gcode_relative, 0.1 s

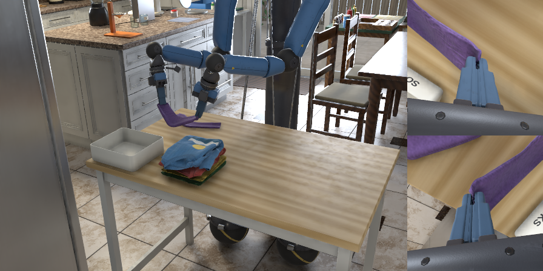R 393 -378 887, 22 24 -95, 65 69 32, 3. L 456 -160 887, 7 -31 -95, -19 93 -32, 3. Base. Camera 1839 615 1505, -80 -44 -41, -47 88 -3

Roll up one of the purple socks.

T1 G91 G1 X-7.9 Y0.2 Z1.2 A0.8 B-0.5 C0.2 S5.8
T2 G91 G1 X-9.5 Y0.9 Z1.1 A-0.7 B-0.3 C0.2 S2.4
